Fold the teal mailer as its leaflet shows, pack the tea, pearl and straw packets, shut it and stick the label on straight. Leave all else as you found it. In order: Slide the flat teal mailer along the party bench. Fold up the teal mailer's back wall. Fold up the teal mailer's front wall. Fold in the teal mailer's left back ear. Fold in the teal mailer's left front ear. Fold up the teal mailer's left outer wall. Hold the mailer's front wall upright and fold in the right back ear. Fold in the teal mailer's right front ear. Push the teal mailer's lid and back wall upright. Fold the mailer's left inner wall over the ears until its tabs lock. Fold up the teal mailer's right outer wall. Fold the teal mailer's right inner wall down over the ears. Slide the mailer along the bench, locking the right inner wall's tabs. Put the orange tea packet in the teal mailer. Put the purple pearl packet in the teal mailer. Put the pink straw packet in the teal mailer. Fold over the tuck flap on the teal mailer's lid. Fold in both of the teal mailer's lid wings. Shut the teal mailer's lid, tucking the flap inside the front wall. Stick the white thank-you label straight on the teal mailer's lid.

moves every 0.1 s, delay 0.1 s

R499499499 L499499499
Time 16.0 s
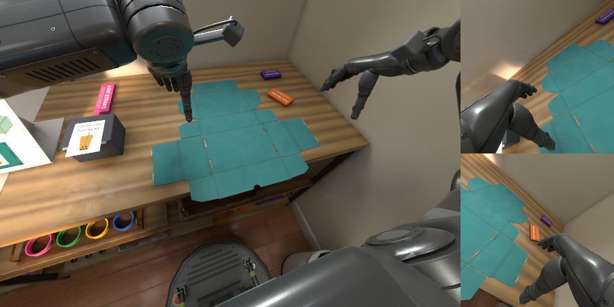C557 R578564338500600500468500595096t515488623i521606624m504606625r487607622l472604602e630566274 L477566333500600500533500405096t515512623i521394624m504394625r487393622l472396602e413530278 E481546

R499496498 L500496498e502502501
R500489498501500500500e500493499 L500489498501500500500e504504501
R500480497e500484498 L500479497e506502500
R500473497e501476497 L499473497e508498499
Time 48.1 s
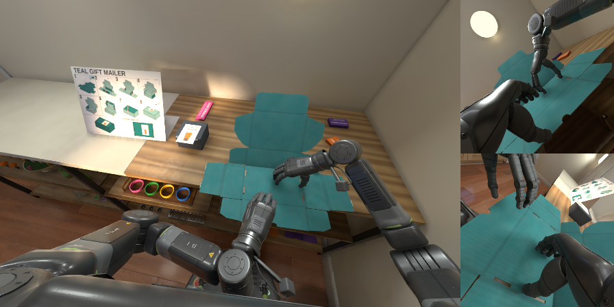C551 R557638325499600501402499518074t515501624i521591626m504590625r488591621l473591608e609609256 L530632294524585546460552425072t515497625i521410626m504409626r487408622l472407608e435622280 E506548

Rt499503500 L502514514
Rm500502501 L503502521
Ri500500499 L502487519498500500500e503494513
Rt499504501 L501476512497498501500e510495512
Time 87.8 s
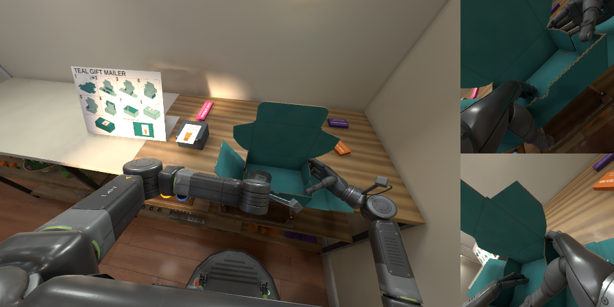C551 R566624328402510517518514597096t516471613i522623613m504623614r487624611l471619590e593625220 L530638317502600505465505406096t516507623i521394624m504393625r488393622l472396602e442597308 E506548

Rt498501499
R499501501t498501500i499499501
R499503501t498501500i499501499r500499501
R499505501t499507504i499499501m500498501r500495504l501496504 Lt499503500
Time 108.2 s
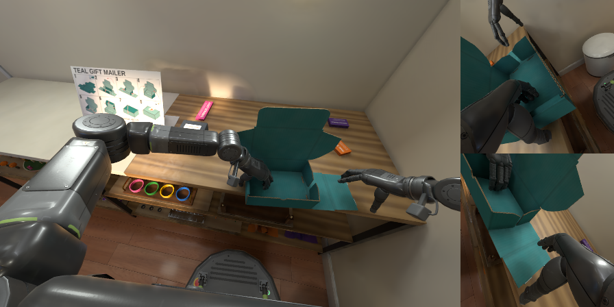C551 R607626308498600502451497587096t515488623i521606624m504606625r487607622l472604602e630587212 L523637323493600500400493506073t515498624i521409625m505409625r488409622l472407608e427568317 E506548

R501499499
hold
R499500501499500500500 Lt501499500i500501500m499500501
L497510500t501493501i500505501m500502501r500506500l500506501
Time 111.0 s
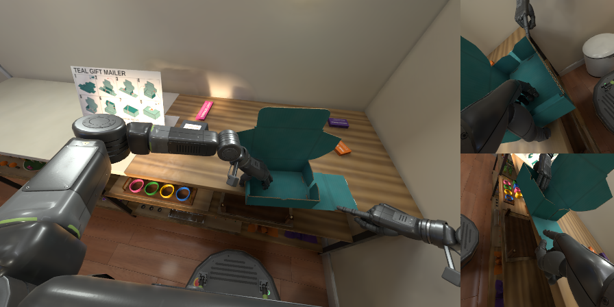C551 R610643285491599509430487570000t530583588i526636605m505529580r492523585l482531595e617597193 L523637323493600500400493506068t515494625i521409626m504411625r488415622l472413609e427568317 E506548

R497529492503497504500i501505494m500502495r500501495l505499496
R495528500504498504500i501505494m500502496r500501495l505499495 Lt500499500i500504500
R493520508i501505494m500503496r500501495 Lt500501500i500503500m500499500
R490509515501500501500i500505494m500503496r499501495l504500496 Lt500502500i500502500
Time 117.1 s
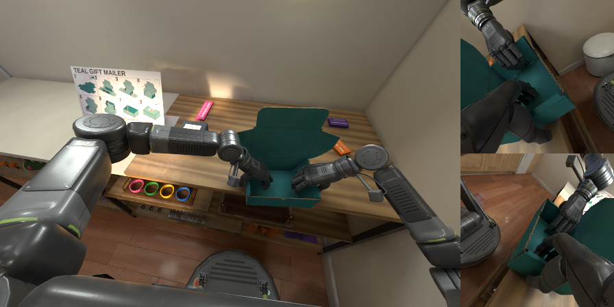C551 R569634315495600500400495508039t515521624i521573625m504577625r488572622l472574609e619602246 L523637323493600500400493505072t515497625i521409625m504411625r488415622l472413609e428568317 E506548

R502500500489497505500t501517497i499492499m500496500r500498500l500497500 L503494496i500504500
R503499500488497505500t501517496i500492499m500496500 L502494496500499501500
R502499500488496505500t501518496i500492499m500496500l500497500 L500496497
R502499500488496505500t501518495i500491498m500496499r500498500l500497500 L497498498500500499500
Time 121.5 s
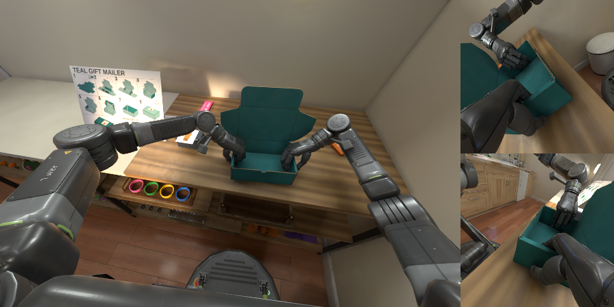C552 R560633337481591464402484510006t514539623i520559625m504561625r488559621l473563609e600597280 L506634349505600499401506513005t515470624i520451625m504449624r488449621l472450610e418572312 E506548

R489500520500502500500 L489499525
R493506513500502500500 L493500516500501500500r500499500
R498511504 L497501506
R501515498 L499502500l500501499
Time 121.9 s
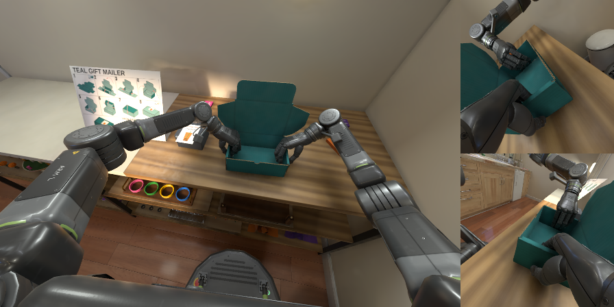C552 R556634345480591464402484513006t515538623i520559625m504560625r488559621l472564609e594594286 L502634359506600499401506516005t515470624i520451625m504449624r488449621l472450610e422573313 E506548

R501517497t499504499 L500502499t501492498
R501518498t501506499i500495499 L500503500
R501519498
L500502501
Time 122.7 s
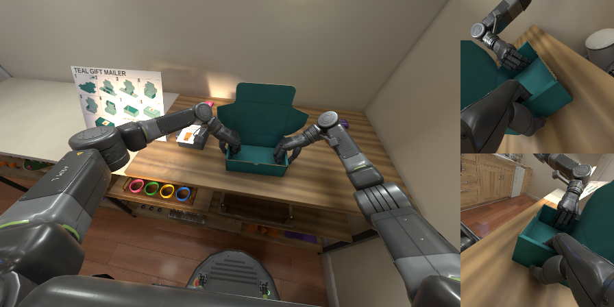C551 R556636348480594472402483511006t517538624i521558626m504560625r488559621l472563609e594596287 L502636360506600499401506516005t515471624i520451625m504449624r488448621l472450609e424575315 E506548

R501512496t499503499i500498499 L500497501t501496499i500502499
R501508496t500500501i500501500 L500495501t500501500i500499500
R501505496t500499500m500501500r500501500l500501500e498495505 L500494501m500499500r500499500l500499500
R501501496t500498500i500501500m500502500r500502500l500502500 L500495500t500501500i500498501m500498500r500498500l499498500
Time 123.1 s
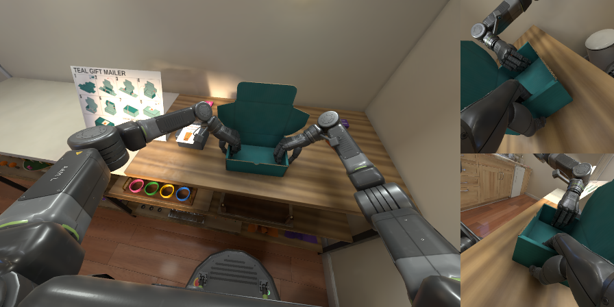C551 R556636347480594471402483512007t517537625i521560626m504560625r488559621l472563609e594596286 L502635360506600499401506516007t515472624i520451625m504449624r488448621l472450609e423574314 E506548

R501498497t500498500i500502500m500503500r500503500l500503500 L500495500t500502500i500496501m500497500r500497500l500498500
R500496497t500497500i500502500m500504500r500504500l500504500 L500496499t500503500i500493502m500496500r500496500l500496500
R499495497t500490500i500509499m500509500r500509500l500509500 L501496499t500507500i500486500m500487501r500491500l500490500
R499496497t499485500i500513500m500514501r500513500l500512500 L501493498t501511500i500477499m500486500r500486501l500481500
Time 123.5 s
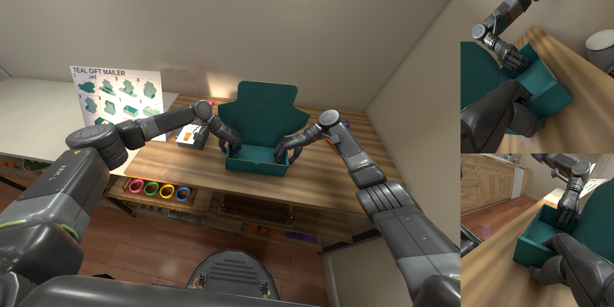C552 R556635346480592467402484513013t517534624i521562626m504564625r488563621l472567609e595594286 L502634359505600499401506516014t514475624i520446627m504445624r488444621l472447609e423573314 E506548

R499496498t499481500i500516500m500517501r500515501l500516501 L500479498t501515500i500479499m500484500r500482501l500477501e496487502
R499496498t499486500i500511500m500511500r500512500l501511500 L499464497t500513500i500482499m500484500l499483501e493479503
R499496498m500504500l501504500 L499455497t500507500i501491500m500487501r500488500l501487500
R499494499501500499500 L498455496500499500500t500501500l501493499
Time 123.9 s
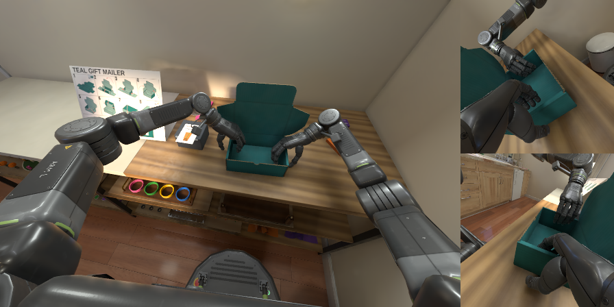C552 R556633345480591465402484513049t515515624i521579625m504581625r487580621l472584609e594594286 L502624359505600499401506516052t515490624i520422625m504424625r488425622l471423610e421569314 E506548

R499484498506502497500 L491464496500494499500t500497500
R499473496512504494500 L483474496500489498500t500496500
R498467494516505493500 L475482496500484497500
R497465494517504492500 L472485495500482497500e463488482
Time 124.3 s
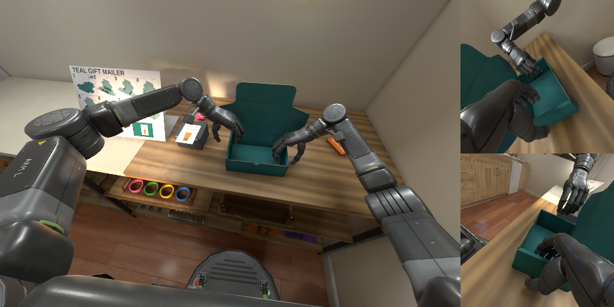C552 R556626345484596475402488515051t515514624i521580625m504580625r487581621l472583609e599594283 L498611357507600500400507506053t515488624i521420626m504420625r488420622l473417609e413562312 E506548

R498467494517504492500 L471489495500481497500e464488480
R500468495516505493500 L472489496500481497500e467491479
R507475494511509496500 L473489495500481497500e469493478
R516481492506514500500 L474489495501483497500
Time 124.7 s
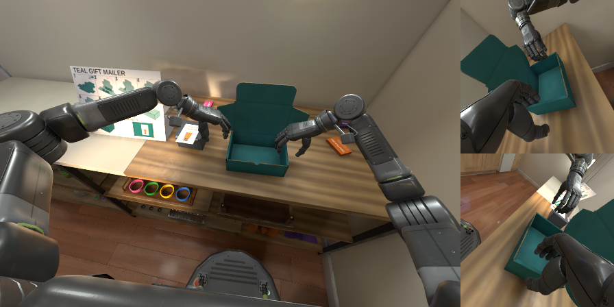C552 R556614344494600499402494520051t515514624i521580625m504580625r487581621l472583609e607594277 L487606356511599503403512479052t515487624i521420626m504420625r488420622l473417609e399558305 E506548

R522486491502517502500 L484492496501489498500
R525487491501518503500
R526489492501518503500 L500499500
R526489492502519503500
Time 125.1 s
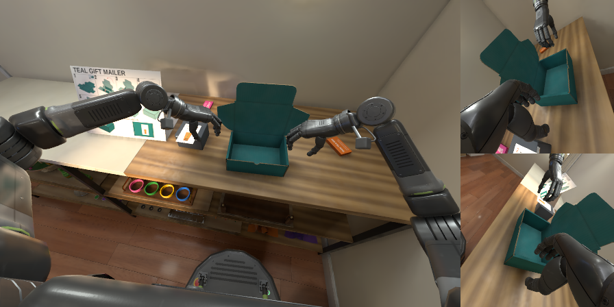C551 R565608342492600504410491542051t515514624i521580625m504580625r487581621l472583609e616593268 L481603356513599505407514466052t515487624i521420626m504420625r488420622l473417609e391556299 E506548

R525488492502519503500
R522489491501517503500
R514493494500511502500
R505497497
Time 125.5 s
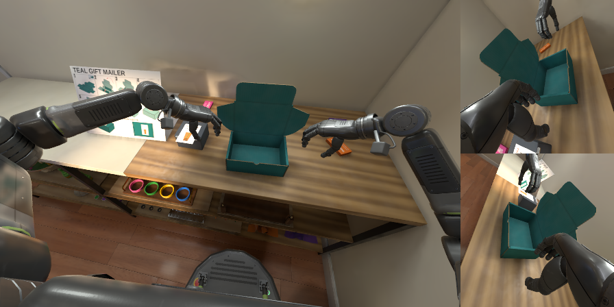C551 R574604339490599509424486563051t515514624i521580625m504580625r487581621l472583609e623592257 L481604356513599505407514467052t515487624i521420626m504420625r488420622l473417609e391556299 E506548

hold
hold
hold
hold
L500499498
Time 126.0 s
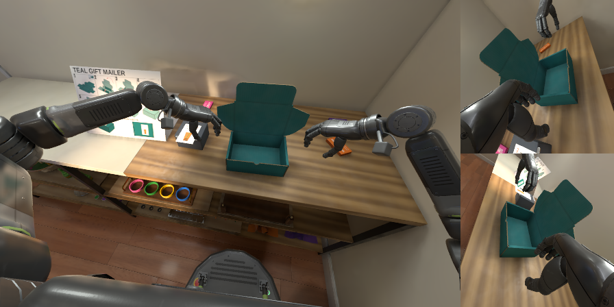C552 R575604339489599509425486564051t515514624i521580625m504580625r487581621l472583609e624591255 L481604356513599505407514467052t515487624i521420626m504420625r488420622l473417609e391556299 E506548

R500499498 L500498497
R500499498
R500498498
hold
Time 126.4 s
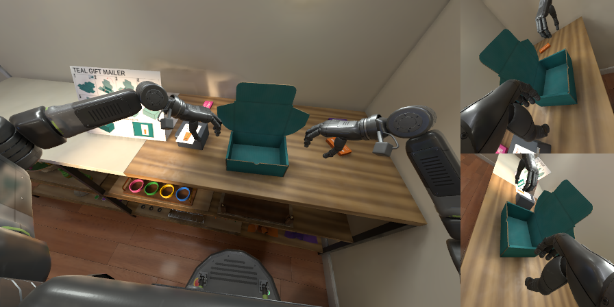C551 R575604338489599509425486564051t515514624i521580625m504580625r487581621l472583609e624591255 L481603355513599505407514467052t515487624i521420626m504420625r488420622l473417609e391556299 E506548

hold
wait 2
R501499498 B500500501
R502499497 B500500502
R503499496501501500500 B500500504
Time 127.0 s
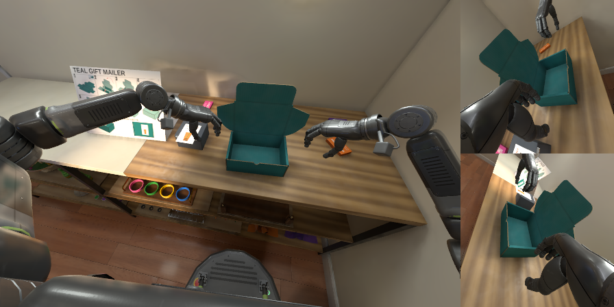C551 R575603338489599509425486564051t515514624i521580625m504580625r487581621l472583609e624591255 L481603355513599505407514467052t515487624i521420626m504420625r488420622l473417609e391556299 E506548

R503499496 B501500505
R504499495500502500500 B501500506
R505499494 B501500507
R506499493500502500500 B501500509
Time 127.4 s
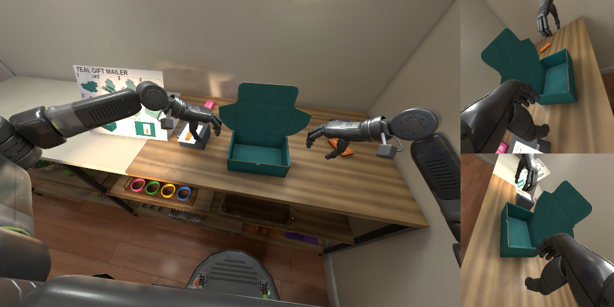C551 R576603337489599509426486565051t515514624i521580625m504580625r487581621l472583609e625591253 L481603355513599505407514467052t515487624i521420626m504420625r488420622l473417609e391556299 E506548

R507499492500502500500 B501500510
R508499491500502500500 B501500511
R509499491500503500500 B501499512
R510498490500503500500 B502499514
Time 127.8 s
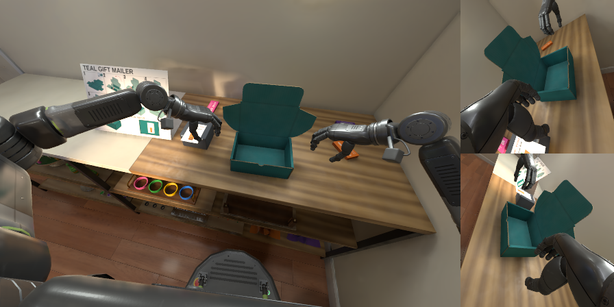C551 R579604334490599509427486567051t515514624i521580625m504580625r487581621l472583609e627590248 L481603355513599505407514467052t515487624i521420626m504420625r488420622l473417609e391556299 E506548

R510499489500503500500 B502500515
R511499488500503500500 B502500515
R510499487500503500500 B502500516
R511499487500504500500 B502500517
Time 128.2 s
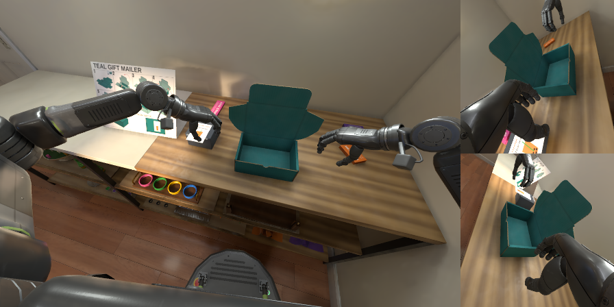C551 R583604330490599510430486570051t515514624i521580625m504580625r487581621l472583609e630587242 L481603355513599505407514467052t515487624i521420626m504420625r488420622l473417609e391556299 E506548

R513499486500504499500 B502500518
R513499485500504499500 B502499519
R513499484500504500500 B502499520
R513499484500504501500 B502500521
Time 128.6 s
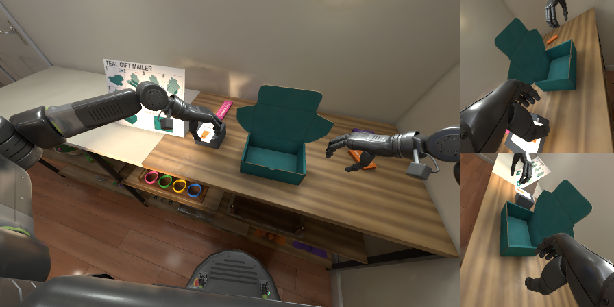C551 R589603325491599511434486574051t515514624i521580625m504580625r487581621l472583609e633583234 L481603355513599505407514467052t515487624i521420626m504420625r488420622l473417609e391556299 E506548

R513499484500504500500 B503500521
R512499483500504500500e504487476 B503500521
R512499483500504500500e501493477 B502500521
R512499482500504500500e497503478 B502500522
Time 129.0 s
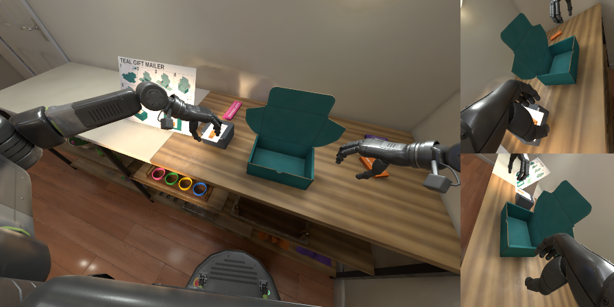C551 R594603319491599511439486578051t515514624i521580625m504580625r487581621l472583609e635578224 L481603355513599505407514467052t515487624i521420626m504420625r488420622l473417609e391556299 E506548

R512499481499505499500e494511479 B503499523
R513499481499505500500e492515480 B503499523
R513500481499505500500 B503500523
R513500480500505500500 B502500522
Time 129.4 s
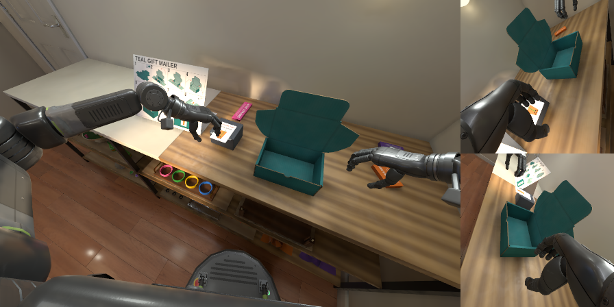C551 R600603311492599512444486582051t515514624i521580625m504580625r487581621l472583609e633582215 L481604356513599505407514467052t515487624i521420626m504420625r488420622l473417609e391556299 E506548

R512499480500505499500 B502500523
R511499480500504499500 B502500523
R511499480499504500500 B503500523
R511499480499505500500 B503499522
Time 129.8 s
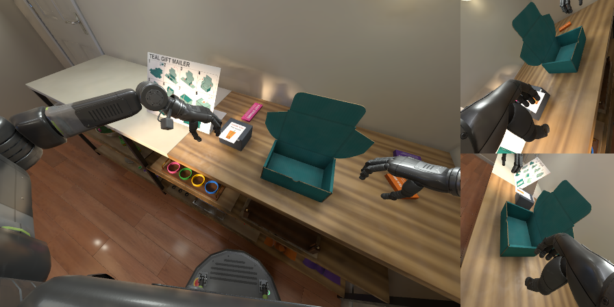C551 R605604303493599513450486585051t515514624i521580625m504580625r487581621l472583609e628589208 L481603355513599505407514467052t515487624i521420626m504420625r488420622l473417609e391556299 E506548

R510499481500505500500 B503499522
R510500481500504500500 B503500522
R509500481500504500500 B502500522
R508499482499504500500 B502500520
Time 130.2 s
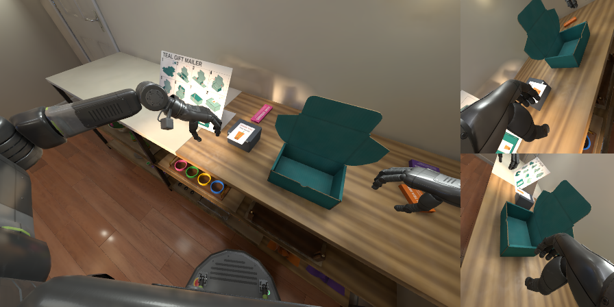C551 R609604295494599513456485588051t515514624i521580625m504580625r487581621l472583609e622595201 L481603355513599505407514467052t515487624i521420626m504420625r488420622l473417609e391556299 E506548

R508499481499504500500 B502499520
R508499482500504500500 B503500519
R507499483500504499500 B502500519
R506499484500504499500 B502500518
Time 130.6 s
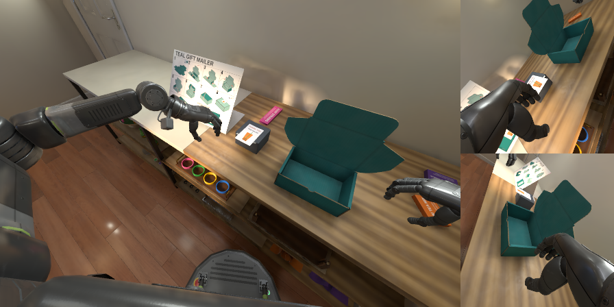C551 R613604288494599513461486591051t515514624i521580625m504580625r487581621l472583609e617598196 L481603356513599505407514467052t515487624i521420626m504420625r488420622l473417609e391556299 E506548

R505499484499503500500 B502499518
R506499485500503500500 B502499517
R506500486500503500500 B502500515
R504500487500503500500 B502500514
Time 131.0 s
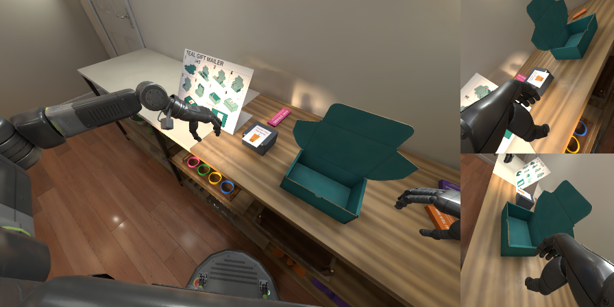C551 R616603281495599513465486593051t515514624i521580625m504580625r487581621l472583609e613600191 L481603356513599505407514467052t515487624i521420626m504420625r488420622l473417609e391556299 E506548

R503499488499503500500 B501500513
R503499489 B501500512
R503499490500502500500 B501500511
R503499491500502500500 B501500510
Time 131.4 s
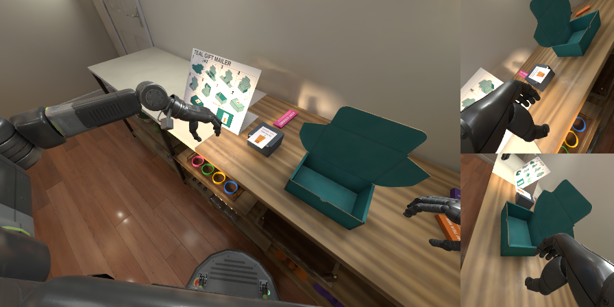C551 R618604276496599513469486594051t515514624i521580625m504580625r487581621l472583609e609602188 L481603355513599505407514467052t515487624i521420626m504420625r488420622l473417609e391556299 E506548

R502500493500502500500 B501500509
R502499493500502500500 B501500508
R501499494 B501500506
R501499496 B501500505
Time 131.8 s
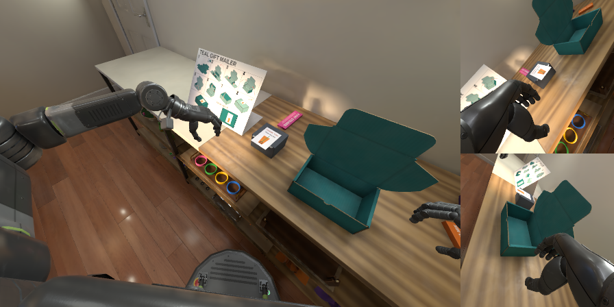C551 R619604273496599514472486595051t515514624i521580625m504580625r487581621l472583609e607603186 L481603356513599505407514467052t515487624i521420626m504420625r488420622l473417609e391556299 E506548

R501499497 B501500503
R500499499500501500500 B500500502
hold
R499500500
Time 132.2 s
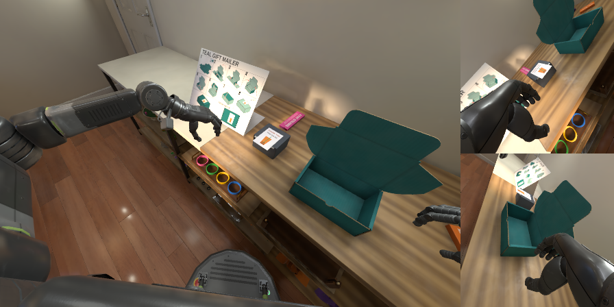C551 R619603271496599514473486595051t515514624i521580625m504580625r487581621l472583609e606603185 L481603355513599505407514467052t515487624i521420626m504420625r488420622l473417609e391556299 E506548

hold
hold
R500499501
hold
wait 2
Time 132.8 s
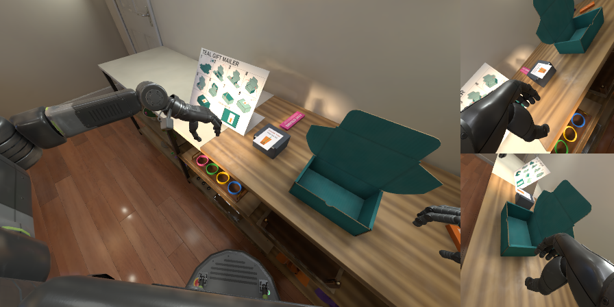C551 R619604271496599514473486595051t515514624i521580625m504580625r487581621l472583609e606603185 L481603356513599505407514467052t515487624i521420626m504420625r488420622l473417609e391556299 E506548

E494500
E474499
E444498
E409496
E379495
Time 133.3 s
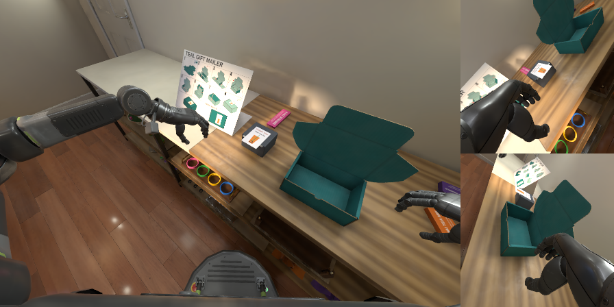C551 R613604286494599513461486591051t515514624i521580625m504580625r487581621l472583609e611603198 L465603352512599507412514455052t515487624i521420626m504420625r488420622l473417609e383556285 E499548

E360494
E353494
E361494
E381495
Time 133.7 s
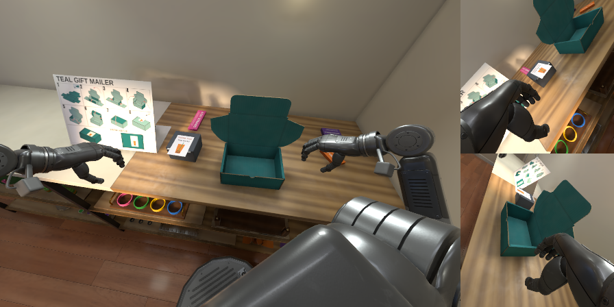C549 R566604336488599508418486556051t515514624i521580625m504580625r487581621l472583609e611604261 L406604313507599512450514415052t515487624i521420626m504420625r488420622l473417609e373556212 E466546

E412497
hold
hold
hold
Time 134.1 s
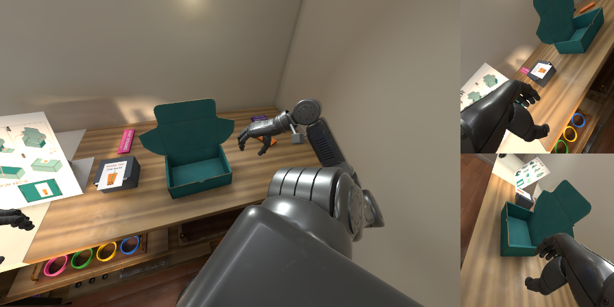C548 R524605352486599503404486523051t515514624i521580625m504580625r487581621l472583609e592604298 L383605273502599514483514402052t515487624i521420626m504420625r488420622l473417609e388557167 E445546

hold
hold
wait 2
R514507512499505499500t500497500i500503500m500503500r500502500l500502500
R529514525499511498500t500491500i500509500m500509500r500508500l501505500
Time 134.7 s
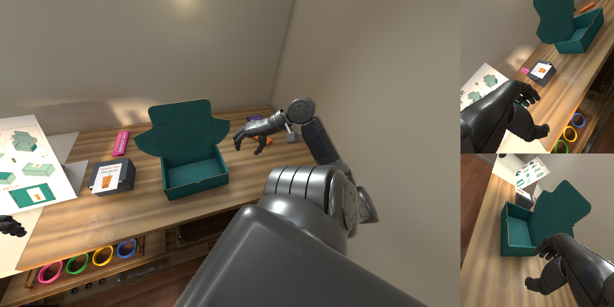C548 R522605353486599503403486521051t515514624i521580625m504580625r487581621l472583609e591604300 L382605271502599514485514402052t515487624i521420626m504420625r488420622l473417609e389557165 E444546

R537518532498514497500t500486500i500514500m500514500r500513500l501509499
R535516534498514497500t500483500i500514500m500516500r500516500l500511497
R527513540498514496500t500483499i500516499m500517500r500516500l500512495
R518510546499514496500t500483496i500517496m500517497r500515498l500513493
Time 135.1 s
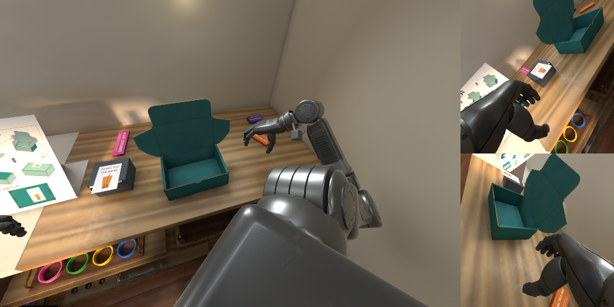C548 R535611364490599503408489538079t515500625i521594626m504594626r487594621l473593608e592604297 L382604271502599514485514402052t515487624i521420626m504420625r488420622l473417609e389557165 E444546

R513508549499513496500t500484493i500516493m500516494r500516495l499515491
R512508550499513497500
R512508551499514497500l499508495
R513507551499514497500t501499499l500504497
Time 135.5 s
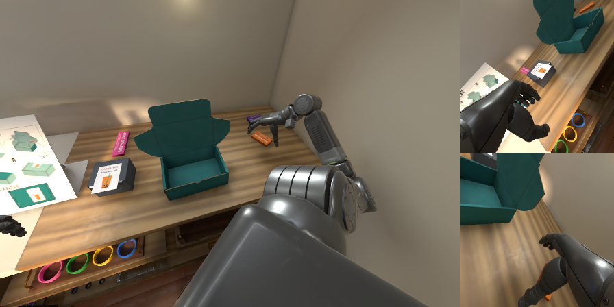C548 R542615383495600501416495554096t515480619i521613620m504614621r487614617l472609599e591601307 L382605271502599514485514402052t515487624i521420626m504420625r488420622l473417609e389557165 E444546

R512507551499514496500t501500500
R511506548499513496500t499500500l500501499
R507503530500509498500t500500499
R502500511t499500499
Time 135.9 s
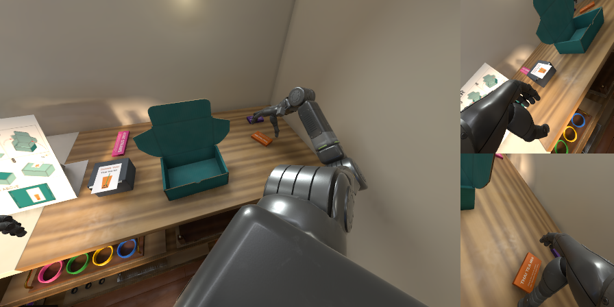C548 R548619403499600499428500569096t516479618i521615619m504615620r487615617l472613596e588595319 L382604271502599514485514402052t515487624i521420626m504420625r488420622l473417609e389557165 E444546

hold
Rt500499500
Rt501500500
Rt500500501
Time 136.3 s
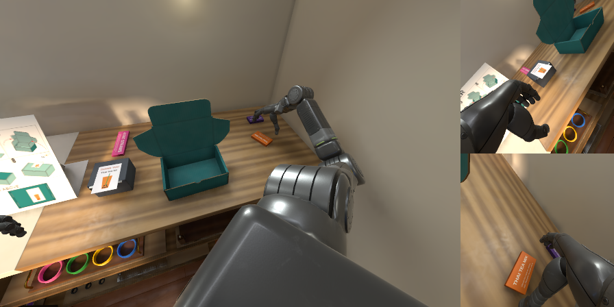C548 R549619406500600500430500572096t515479618i521615619m504615620r487616617l472613596e587594320 L382605271502599514485514402052t515487624i521420626m504420625r488420622l473417609e389557165 E444546

R499499500t499500500
R498499500t499500500
R497499500
hold
hold
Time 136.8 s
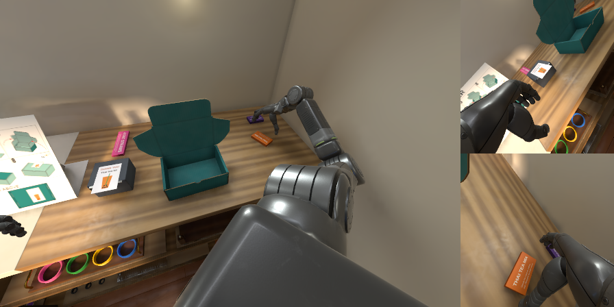C548 R548620407500600500430500572096t515479618i521615619m504615620r487616617l472613596e587594321 L382605271502599514485514402052t515487624i521420626m504420625r488420622l473417609e389557165 E444546

hold
R500516500500499499500t500501501r500499500l500499501
R500533501t500508503i500497501m500498500
R500540501500499500500t500503501i500499500m500499500
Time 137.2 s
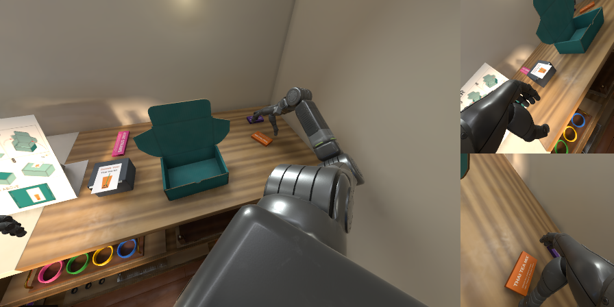C548 R548624407501600500430501571096t515479618i521615619m504615620r487615617l472612596e587594321 L382605271502599514485514402052t515487624i521420626m504420625r488420622l473417609e389557165 E444546

R499533501t500510503i500496502m500497501
R499526500501499500500t500517504i500492503m500495501
R499520499t501523505i500489504m500494502
R499511499t500489497i500504499m500502500
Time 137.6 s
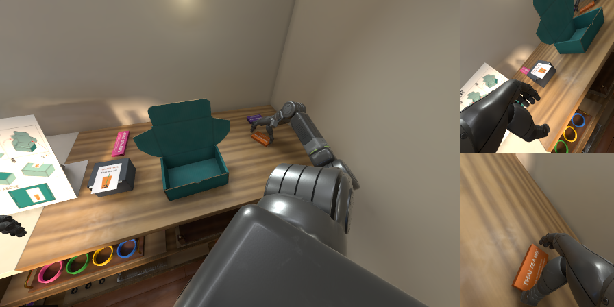C548 R548637407500600500429500570096t515494623i521608621m504611621r487614617l472612597e585599318 L382605271502599514485514402052t515487624i521420626m504420625r488420622l473417609e389557165 E444546

Rt500481494
Rt500480493i500507497
Rt500493497i500502499m500502500
Rt500501500
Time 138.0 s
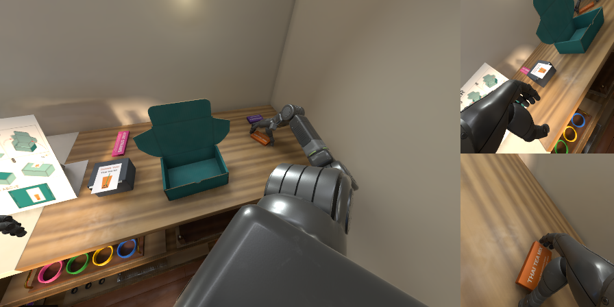C548 R548639407500600500429500570096t515477618i521614619m504614621r487614617l472612597e585600318 L382605271502599514485514402052t515487624i521420626m504420625r488420622l473417609e389557165 E444546

Rt502502501
Rt500502501
R500498499
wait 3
Rt500505503i500495503m500495503r500497503l500496503
hold
